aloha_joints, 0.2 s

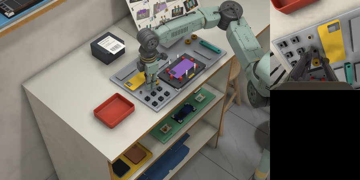R joints 36 105 -85 108 106 -90 3, 668 156 883, 0 0 -100, 94 -35 0, 19. Torso joints 603. Base. Camera -127 984 2080, 50 -46 -73, -72 -69 -5
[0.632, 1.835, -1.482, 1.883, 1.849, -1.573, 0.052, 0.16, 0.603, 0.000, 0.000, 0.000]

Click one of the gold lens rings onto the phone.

[0.632, 1.836, -1.481, 1.883, 1.849, -1.573, 0.052, 0.07, 0.603, 0.000, 0.000, 0.000]
